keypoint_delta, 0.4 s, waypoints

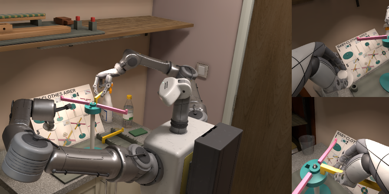R -184 594 1546, -17 91 -37, -95 -6 30, 6, tips 17 39 134, 26 61 135, 6 60 136, -11 47 60. L -350 618 1240, 8 88 46, 57 34 -75, 20, tips 15 -31 134, 26 -66 135, 7 -67 135, -11 -46 60. Base. Camera 922, 3 36 93, 100 -8 0

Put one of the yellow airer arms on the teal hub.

R499507499495500502506501498t500520492i498490496m500491495r500499500 L500500500491495511508505489t496480494i498511497m499507498r500500500 B500500500
